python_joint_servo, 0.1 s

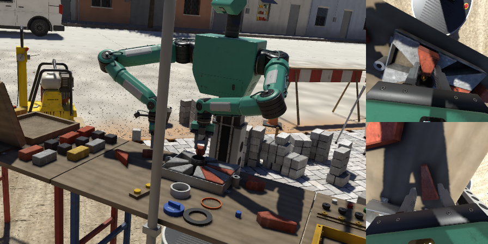R joints 72 55 -116 128 -126 67 -35, 362 -237 73, 1 0 -100, -88 -48 -1, 49. L joints 76 14 -114 123 -118 76 -49, 315 1 104, 1 0 -100, -27 96 0, 35. Torso joints 810. Base. Camera 1891 610 748, -87 -39 -30, -44 89 9
right.servo_j([1.263, 0.964, -2.016, 2.242, -2.196, 1.167, -0.615])
right.gripper.move(0.049)
left.servo_j([1.321, 0.248, -1.997, 2.153, -2.066, 1.324, -0.848])
left.gripper.move(0.035)
torso.move(0.810)
base.move(0.000, 0.000, 0.000)

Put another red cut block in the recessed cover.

right.servo_j([1.247, 0.959, -2.020, 2.229, -2.211, 1.157, -0.613])
left.servo_j([1.309, 0.254, -2.007, 2.151, -2.094, 1.313, -0.845])
left.gripper.move(0.026)
